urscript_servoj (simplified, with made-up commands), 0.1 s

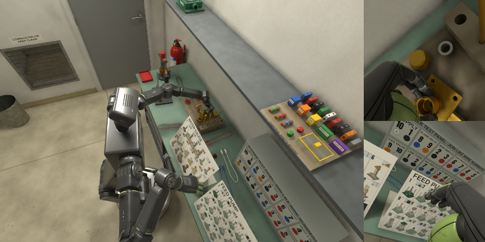R joints 27 93 18 138 -81 94 -132, 305 -315 1205, -1 0 -100, 100 1 -1, 96, tips 15 -12 123, 21 106 124, 4 106 125, -13 107 122, -28 104 102. L joints 72 38 -82 47 -107 61 -155, 616 373 867, -31 -6 -95, -92 -23 32, 25, tips 15 -25 124, 24 -64 125, 6 -67 125, -10 -40 63, -21 -39 57. Torso joints 470. Base. Camera 192 -593 2114, 13 59 -80, 99 -17 4
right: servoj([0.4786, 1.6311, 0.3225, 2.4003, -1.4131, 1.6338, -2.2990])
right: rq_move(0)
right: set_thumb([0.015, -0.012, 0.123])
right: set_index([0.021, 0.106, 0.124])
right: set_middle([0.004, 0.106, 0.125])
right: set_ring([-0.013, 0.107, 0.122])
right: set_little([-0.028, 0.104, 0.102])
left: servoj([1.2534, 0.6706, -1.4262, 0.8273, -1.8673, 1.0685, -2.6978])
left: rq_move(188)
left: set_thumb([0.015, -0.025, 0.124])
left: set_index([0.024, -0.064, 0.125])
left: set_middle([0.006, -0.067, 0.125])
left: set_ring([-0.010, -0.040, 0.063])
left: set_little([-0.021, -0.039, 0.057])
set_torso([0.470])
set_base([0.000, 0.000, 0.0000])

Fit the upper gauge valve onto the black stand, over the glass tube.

right: servoj([0.4827, 1.6247, 0.3237, 2.4014, -1.4135, 1.6412, -2.2986])
left: servoj([1.2691, 0.6814, -1.4261, 0.8487, -1.8659, 1.0932, -2.6915])
left: rq_move(227)
left: set_thumb([0.018, -0.055, 0.114])
left: set_index([0.022, -0.048, 0.120])
left: set_middle([0.005, -0.052, 0.119])
left: set_ring([-0.010, -0.040, 0.061])
left: set_little([-0.020, -0.040, 0.055])
set_base([0.000, 0.000, -0.0001])
